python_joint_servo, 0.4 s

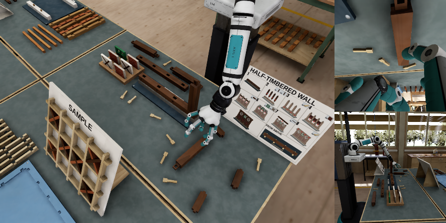R joints -33 66 79 -64 26 68, 696 299 118, 52 -14 -84, 81 41 43, 95, tips 0 28 100, 41 -13 147, 39 53 147, -43 59 147, -57 -18 147. Torso joints 863. Base. Camera 1174 564 1007, -43 -41 -81, -68 73 -1
arm.servo_j([-0.581, 1.148, 1.377, -1.117, 0.460, 1.181])
arm.gripper.move(0.095)
arm.move_thumb(0.000, 0.028, 0.100)
arm.move_index(0.041, -0.013, 0.147)
arm.move_middle(0.039, 0.053, 0.147)
arm.move_ring(-0.043, 0.059, 0.147)
arm.move_little(-0.057, -0.018, 0.147)
torso.move(0.863)
base.move(0.000, 0.000, 0.000)

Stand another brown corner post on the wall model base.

arm.servo_j([-0.542, 1.289, 1.136, -0.764, 0.428, 1.272])
arm.gripper.move(0.096)
arm.move_little(-0.057, -0.018, 0.146)
